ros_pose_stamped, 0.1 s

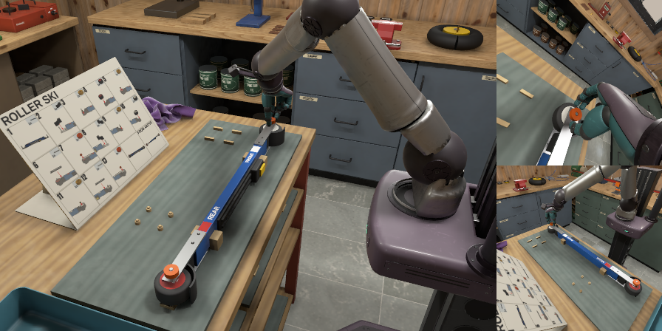R 485 -317 91, -1 1 -100, -1 -100 -1, 33, tips 15 23 124, 24 71 126, 6 71 126, -10 40 66, -21 39 60. Base. Camera 176 784 676, 27 -79 -55, -94 -33 1
pose: {position: {x: 0.4854, y: -0.3172, z: 0.0914}, orientation: {x: -1.000, y: 0.005, z: 0.005, w: 0.004}}
gripper: {position: 0.0332}
thumb: {thumb_x: 0.0150, thumb_y: 0.0226, thumb_z: 0.1243}
index: {index_x: 0.0236, index_y: 0.0711, index_z: 0.1256}
middle: {middle_x: 0.0064, middle_y: 0.0705, middle_z: 0.1257}
ring: {ring_x: -0.0097, ring_y: 0.0402, ring_z: 0.0661}
little: {little_x: -0.0210, little_y: 0.0390, little_z: 0.0597}
base: {forward: 0.0000, left: 0.0000, turn_left: 0.000}

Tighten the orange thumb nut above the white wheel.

pose: {position: {x: 0.4859, y: -0.3163, z: 0.0920}, orientation: {x: -0.972, y: -0.237, z: 0.001, w: 0.000}}
gripper: {position: 0.0337}
thumb: {thumb_x: 0.0151, thumb_y: 0.0227, thumb_z: 0.1243}
index: {index_x: 0.0236, index_y: 0.0715, index_z: 0.1257}
little: {little_x: -0.0207, little_y: 0.0389, little_z: 0.0597}
